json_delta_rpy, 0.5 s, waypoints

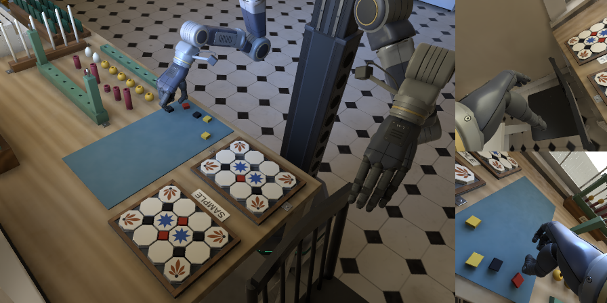R 400 -217 44, 0 0 -100, 100 7 0, 19, tips 17 23 106, 17 71 108, 6 43 74, -10 40 66, -21 39 60. L 422 420 231, 0 0 -100, -98 -19 0, 96, tips 15 12 123, 21 -106 124, 4 -106 125, -13 -107 122, -28 -104 102. Base. Camera 952 539 741, -53 -49 -69, -71 71 4

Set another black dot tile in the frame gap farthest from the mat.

{"right": {"position": {"x": -6.7, "y": -41.6, "z": -15.1}, "rotation": {"roll": -0.3, "pitch": 0.0, "yaw": -4.4}, "thumb": {"thumb_x": 0.1, "thumb_y": -0.2, "thumb_z": 0.0}, "index": {"index_x": -0.3, "index_y": 0.1, "index_z": -0.1}, "middle": {"middle_x": 0.0, "middle_y": 0.3, "middle_z": -0.6}, "ring": {"ring_x": -0.1, "ring_y": -0.2, "ring_z": -0.7}, "little": {"little_x": -0.2, "little_y": 0.4, "little_z": -0.3}}, "left": {"position": {"x": 0.0, "y": 0.1, "z": -0.1}}}
